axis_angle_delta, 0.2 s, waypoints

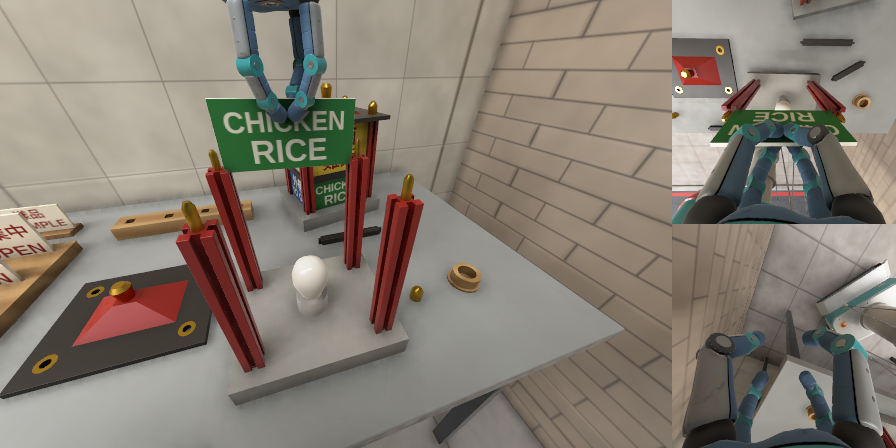R 388 -418 130, 1 0 -100, -19 98 0, 55, tips 0 -34 123, 34 0 123, 0 34 123, -34 0 123. L 390 136 274, -2 -2 -100, 98 -22 -1, 5, tips 0 8 123, 9 0 122, 0 -10 123, -11 0 123. Base. Head 15 35. Camera 162 23 307, 79 21 -57, 26 -97 0

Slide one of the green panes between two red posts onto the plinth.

right gripper: 5.5; thumb: 0.0 0.0 0.0; index: 0.0 0.0 0.0; middle: 0.0 0.0 0.0; ring: 0.1 0.0 0.0
left position: 0.0 0.0 0.0; gripper: 0.0; thumb: 0.0 -1.0 -0.5; index: -1.1 0.2 -0.7; middle: -0.2 1.4 -0.8; ring: 1.3 0.2 -0.7
head: -0.1 0.0
